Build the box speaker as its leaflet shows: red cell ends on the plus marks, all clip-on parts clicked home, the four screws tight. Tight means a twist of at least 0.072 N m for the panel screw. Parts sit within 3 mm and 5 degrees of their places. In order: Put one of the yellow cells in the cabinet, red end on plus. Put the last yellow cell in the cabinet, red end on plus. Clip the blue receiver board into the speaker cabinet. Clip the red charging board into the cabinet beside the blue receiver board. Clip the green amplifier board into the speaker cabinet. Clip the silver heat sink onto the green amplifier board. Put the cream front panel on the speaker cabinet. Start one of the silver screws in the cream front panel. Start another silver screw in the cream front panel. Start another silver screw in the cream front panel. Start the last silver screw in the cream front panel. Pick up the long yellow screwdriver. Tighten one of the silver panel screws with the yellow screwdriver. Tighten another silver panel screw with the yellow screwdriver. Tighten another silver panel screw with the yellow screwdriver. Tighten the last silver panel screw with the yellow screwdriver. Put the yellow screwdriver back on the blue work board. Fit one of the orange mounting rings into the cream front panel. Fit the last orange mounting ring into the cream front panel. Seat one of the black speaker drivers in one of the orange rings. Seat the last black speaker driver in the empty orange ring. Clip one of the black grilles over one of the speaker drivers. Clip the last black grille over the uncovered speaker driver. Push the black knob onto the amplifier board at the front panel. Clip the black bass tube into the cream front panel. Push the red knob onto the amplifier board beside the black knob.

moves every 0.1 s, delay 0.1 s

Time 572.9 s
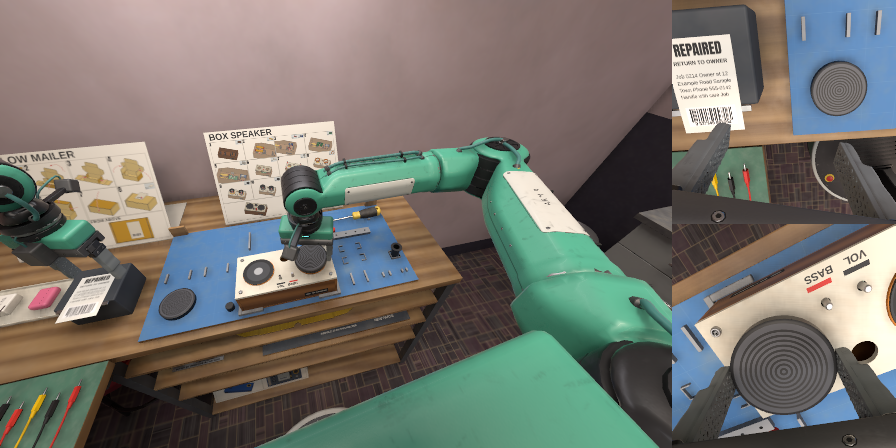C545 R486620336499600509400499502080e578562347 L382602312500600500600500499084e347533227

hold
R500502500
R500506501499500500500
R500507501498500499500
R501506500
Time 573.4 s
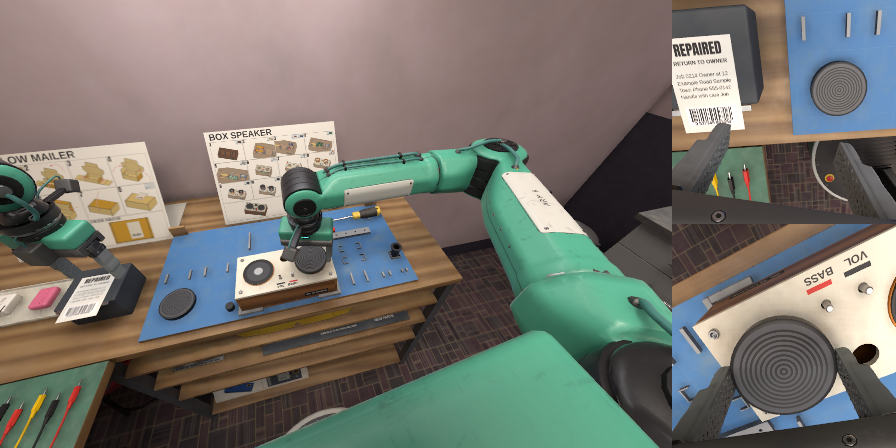C545 R485621337500600508400499502080e577563347 L382602312500600500600500499084e347533227

R501503499
R501501499
R501500501
R501499502
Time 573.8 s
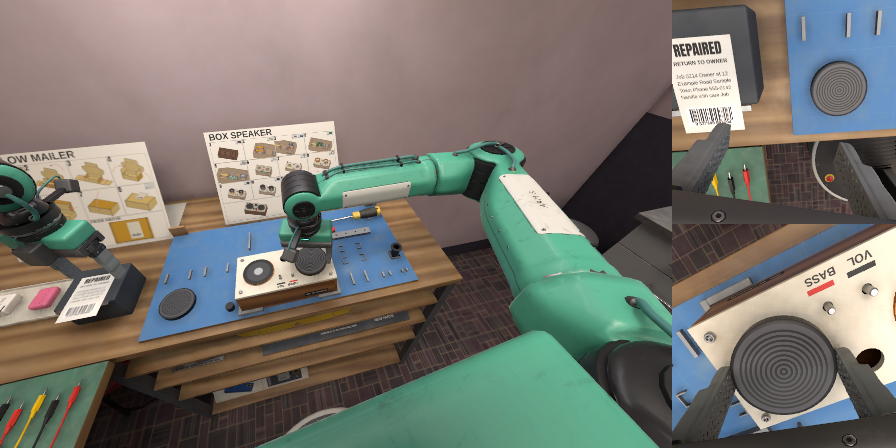C545 R485623337500600507400500501080e577563347 L382602312500600500600500499084e347533227

R501499503
hold
R501500501499500501500
R501500500498500501500
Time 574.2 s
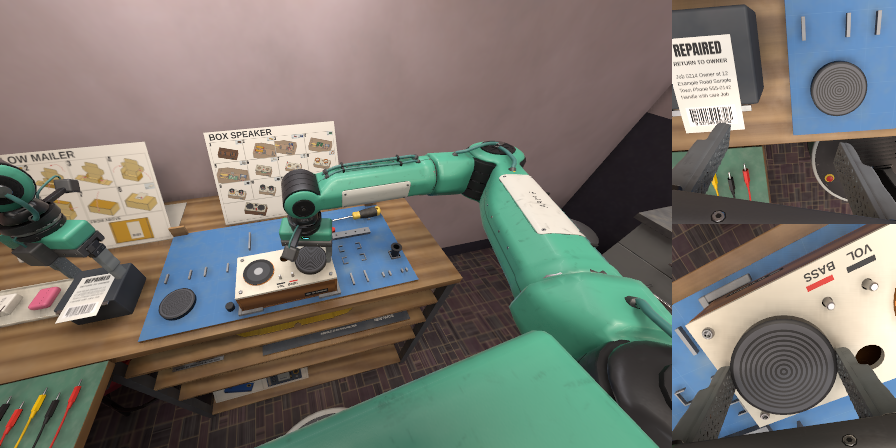C545 R485623338500600507400500501080e577564347 L382602312500600500600500499084e347533227

R501501500496500500500e501500500
R501501500496500500500
R501501500496500501500
R501502500496500501500
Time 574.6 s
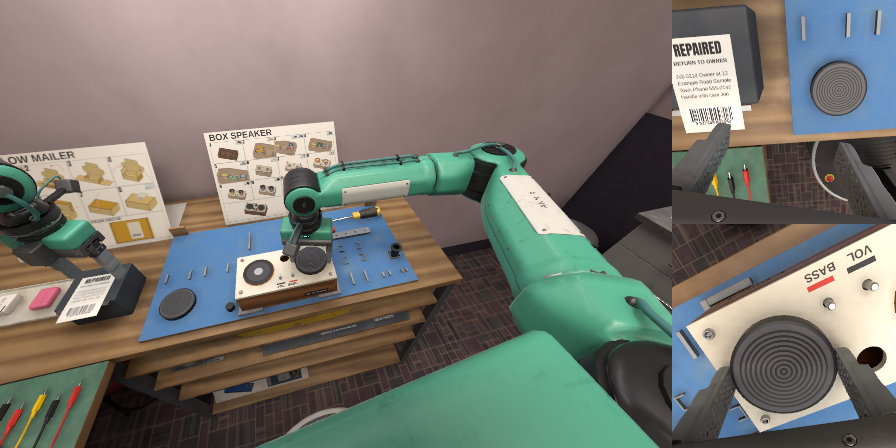C545 R485624338500600502400500501080e578564347 L382602312500600500600500499084e347533227

R501504500497500500500
R501507500
R501510499
R501512499
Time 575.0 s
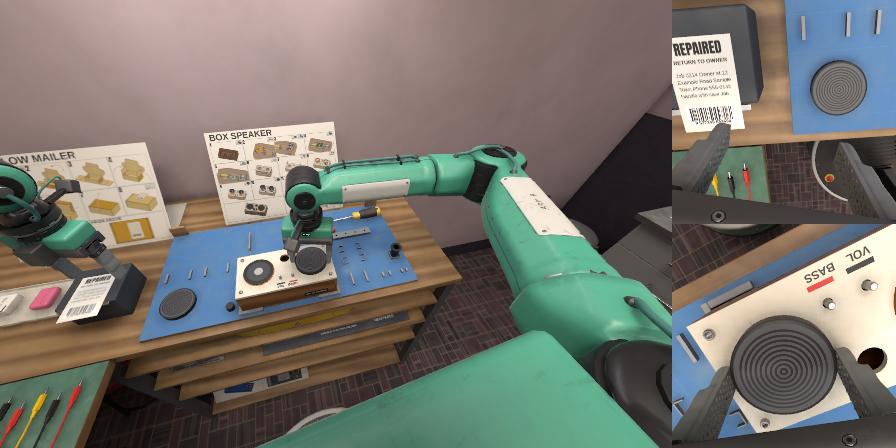C545 R485624338499600498400499501080e578565347 L382602312500600500600500499084e347534227

R501512499
hold
hold
R501504499
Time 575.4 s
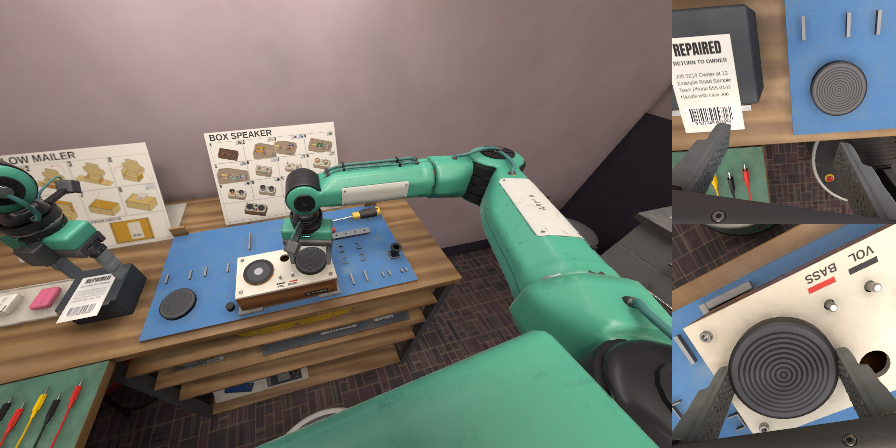C545 R485626338500600498400500501080e578566347 L382602312500600500600500499084e347534227

R501500499500500500512
hold
R501499499
hold
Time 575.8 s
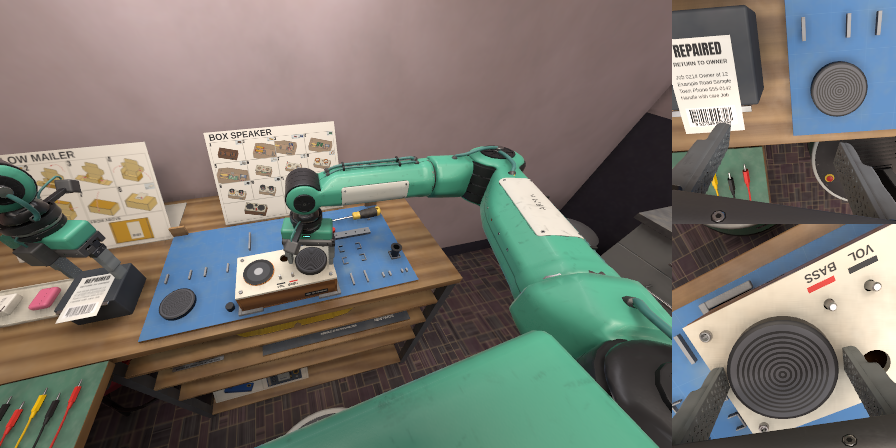C545 R485625338500600498400500501092e578566347 L382602312500600500600500499084e347533227

hold
R501495499
R501491499501500500500
R501488499502500500500
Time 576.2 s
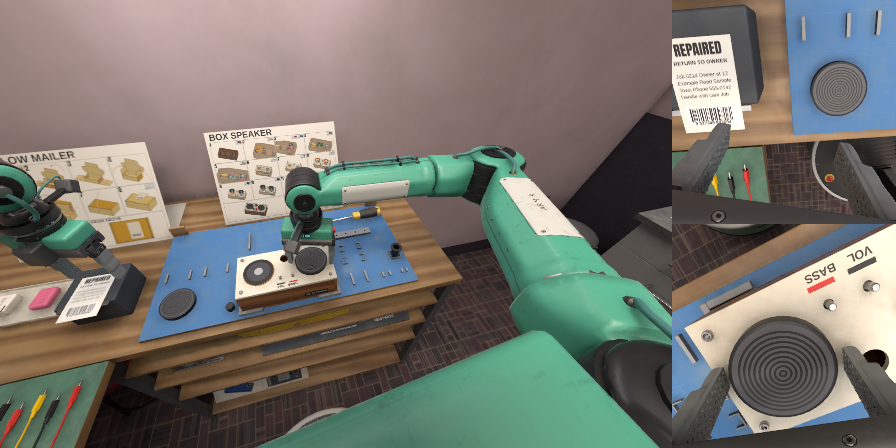C545 R485624337500600498400500501092e578565347 L382602312500600500600500499084e347533227

R501489498502500499500
hold
R501498500501500500500
R501499500
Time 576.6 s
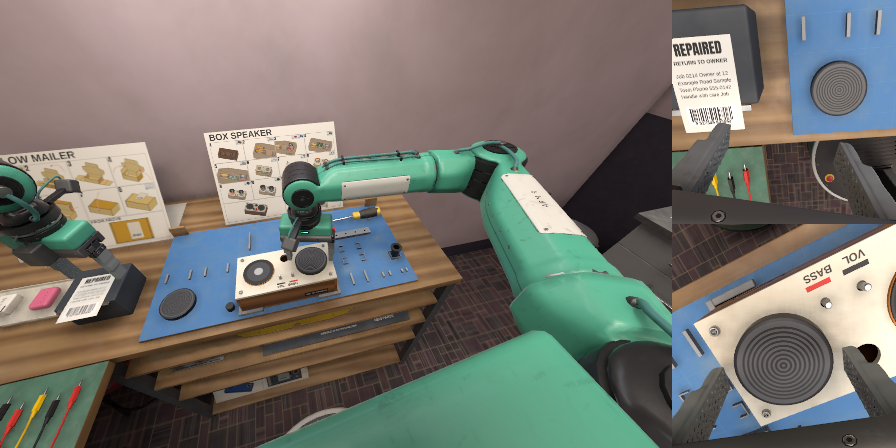C545 R485621337500600500400500501092e578563347 L382602312500600500600500499084e347533227

R501499499500500500467
hold
hold
hold
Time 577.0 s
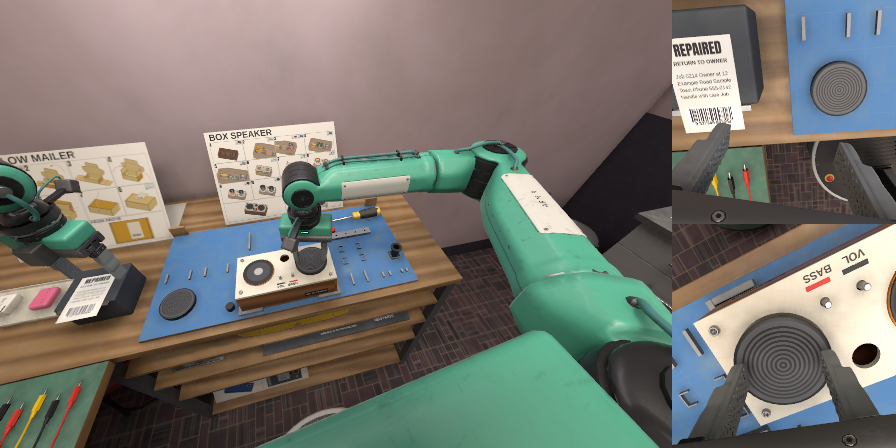C545 R485621337501600500400501501059e578563347 L382602312500600500600500499084e347533227

R501501500
R501504500
R501507500
R501508499
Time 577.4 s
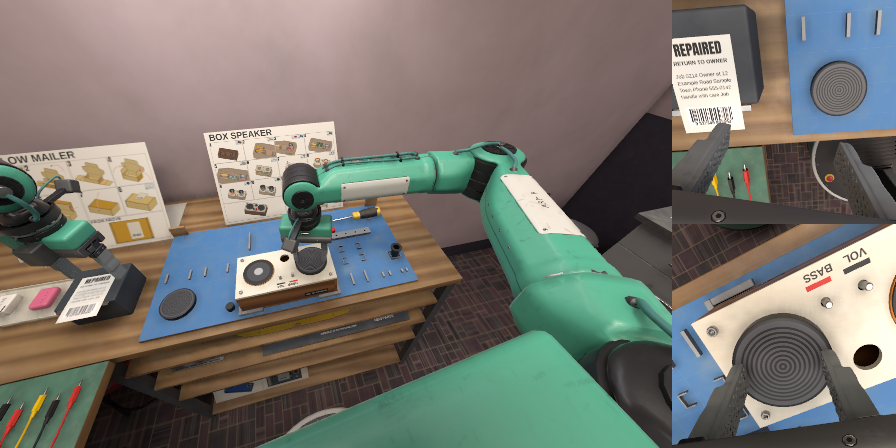C545 R485622337501600500400501501059e577564347 L382602312500600500600500499084e347533227

R501509499
R501512499
R501513499
hold
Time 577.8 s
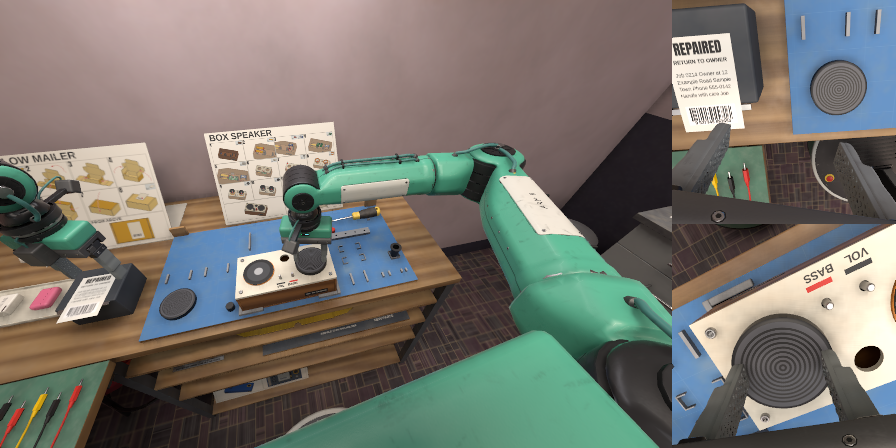C545 R485623338500600501400500501059e577565348 L382602312500600500600500499084e347534228

hold
R501505499
R501497499 L501500500500500500514
R501492499e500493501 L503502500500499500500
R503486499 L506505500500498500500e501501506
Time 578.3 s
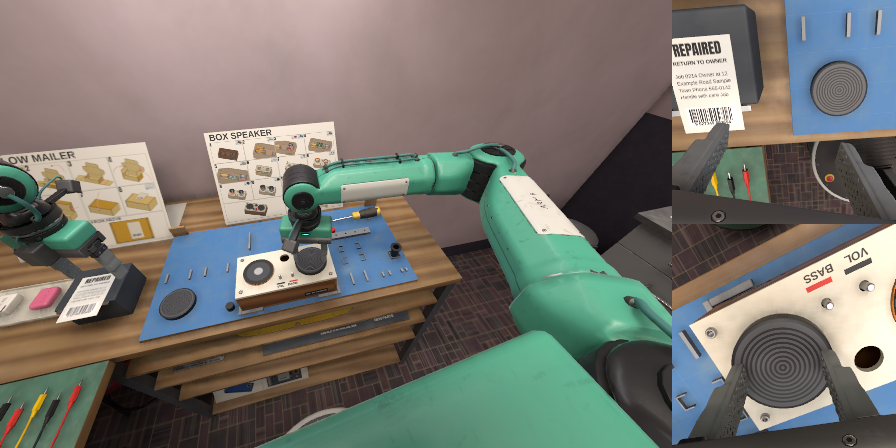C545 R485622337500600500400500501059e577563347 L382602312500600500600500499098e347534227

R511481500e510490498 L511512500500497500500e502498512
R521478504 L516520502501495500500
R535485507 L522533503500492500500
R545488511 L525536506500491501500
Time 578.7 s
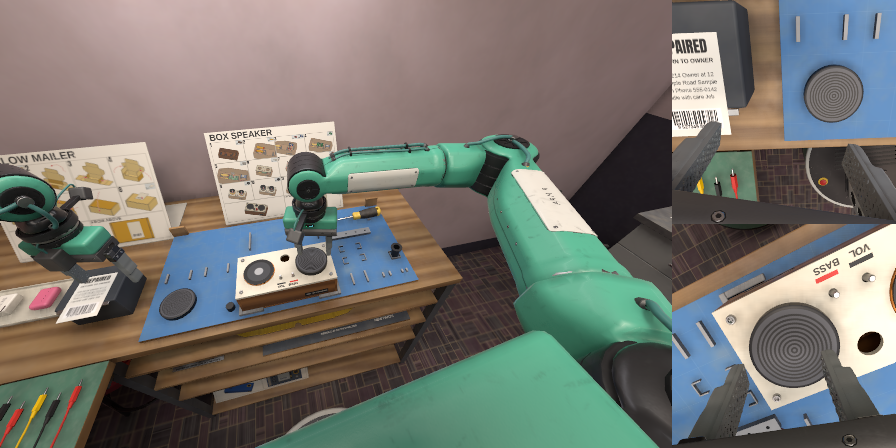C545 R490616338501600500400501501059e582560347 L386608313501600500600499504098e348534230

R552490512 L526539506500491500500
R555490512 L525538505501491500500e508508529
R554490512 L521533503501492500500
R555490512e549494472 L517527502500494500500
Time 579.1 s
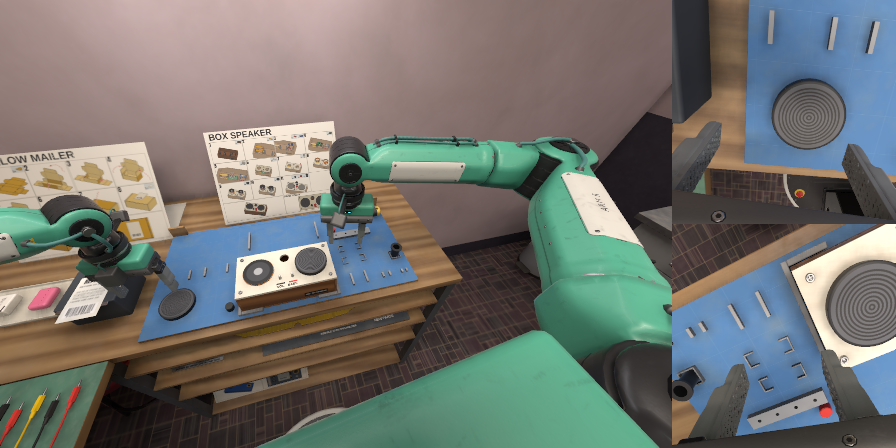C545 R510611343500600500400500501059e603558339 L396624315500600499598500518098e350538241

R554490512 L511518501500496500500
R554489512 L507511501
R553490511 L503503500501499500500
R552491512
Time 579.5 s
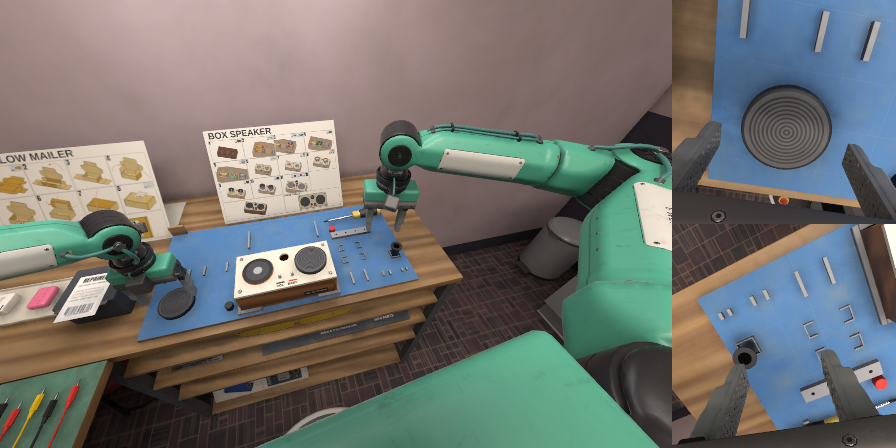C545 R533606349500600500400500501059e623556326 L401632317500600499597500524098e351540247

R545492510
R536493508e519498479
R524495506e514498485
R515496503e508498491
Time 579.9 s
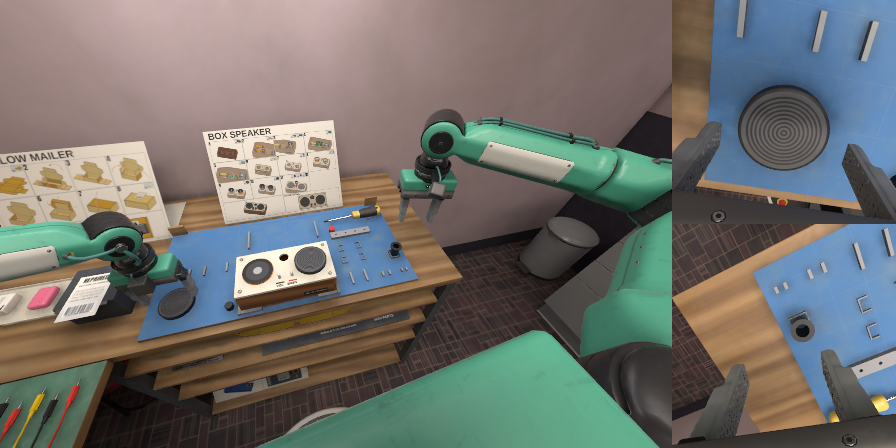C545 R552603354500600500400500501059e636557314 L401633317500600500597500525098e351540248

R507498500
hold
R500499499
hold
hold
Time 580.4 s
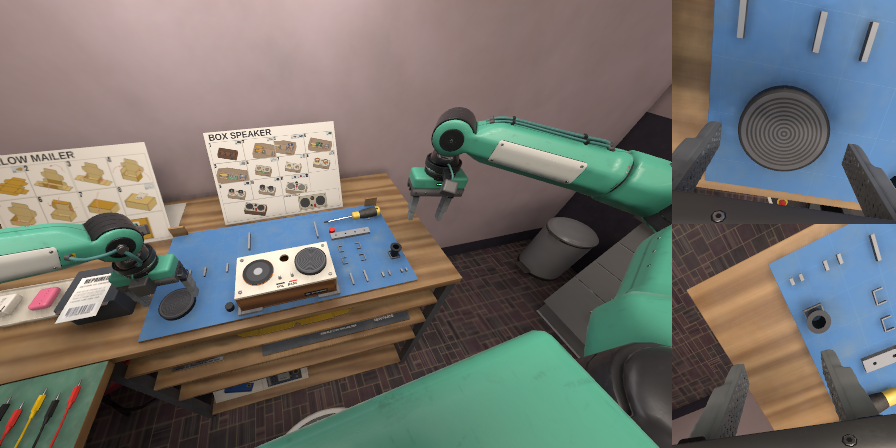C545 R557603355501600500400501501059e638557311 L401634317500600500597500525098e351541248

hold
R499499499 L499500499
R498499499
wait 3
L500502498
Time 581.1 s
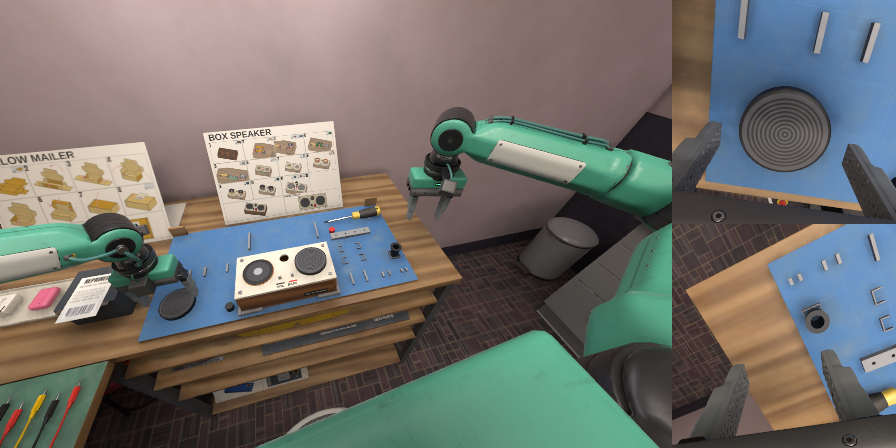C545 R556603355501600500400501501059e638557311 L401634317500600500597500525098e351541248

L500506498e500509503
L501511498e498516502
L500513499e499515503
L500512499e501510505
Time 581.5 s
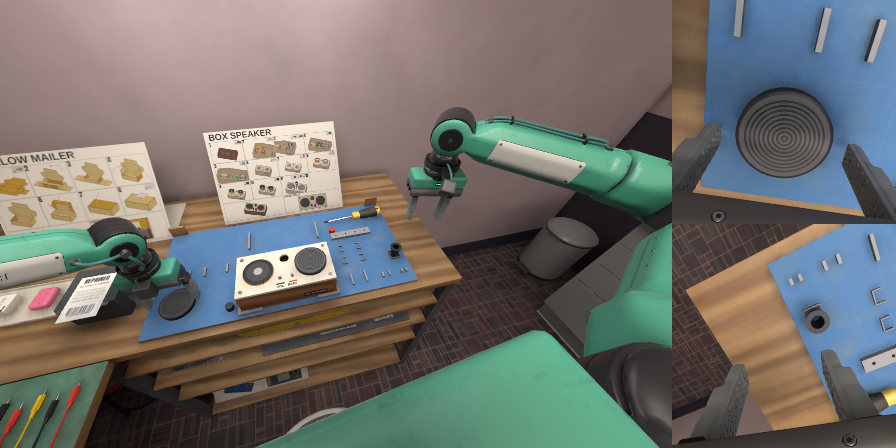C545 R556603355501600500400501501059e638557311 L401637316500600500597500525098e351544248

L500507499
L501503499
hold
L500499499
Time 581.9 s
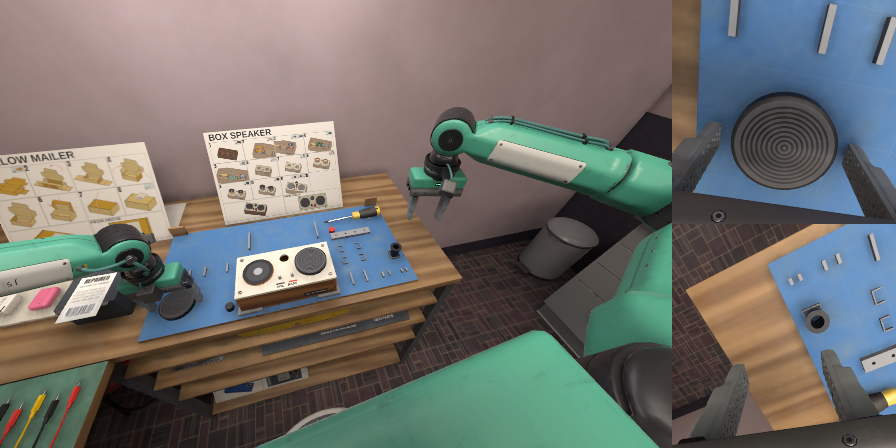C545 R556603355501600500400501501059e638557311 L401640316500600500597500525098e351546248

L499499499500500500460
L500499499500499500460
L500499499500499500460
L500499499500500500490
